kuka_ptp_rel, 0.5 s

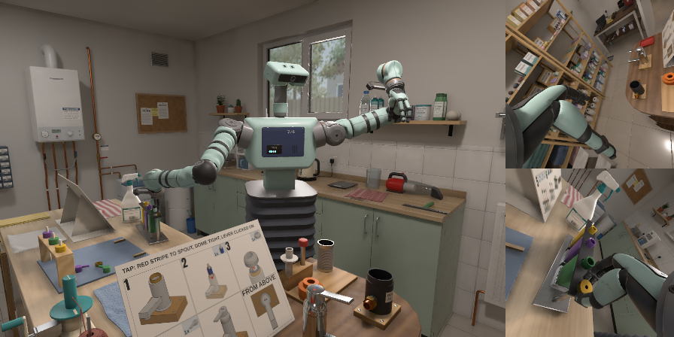R joints 63 22 132 113 -70 -64 67, 17 -573 143, 0 0 -100, -99 -13 0, 25, tips 13 20 105, 18 58 106, 4 58 106. L joints -7 104 50 118 137 -108 72, 319 367 561, 0 0 -100, -100 0 0, 81, tips 13 10 103, 18 -89 104, 3 -90 105. Torso joints 454. Base. Camera 1360 -246 571, -98 9 -17, 9 100 -1

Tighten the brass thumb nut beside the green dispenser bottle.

R: PTP_REL {A1 0.04, A2 -0.05, A3 -0.01, A4 0.06, A5 0.00, A6 0.01, A7 0.01}
R: GRIP(3.4)
R: SET_thumb({thumb_x 2.0, thumb_y 26.3, thumb_z -9.1})
R: SET_index({index_x -0.8, index_y -17.2, index_z -5.5})
R: SET_middle({middle_x 0.0, middle_y -10.6, middle_z -3.3})
L: PTP_REL {A1 -0.01, A2 -0.03, A3 -0.03, A4 -0.05, A5 -0.04, A6 0.03, A7 -0.08}
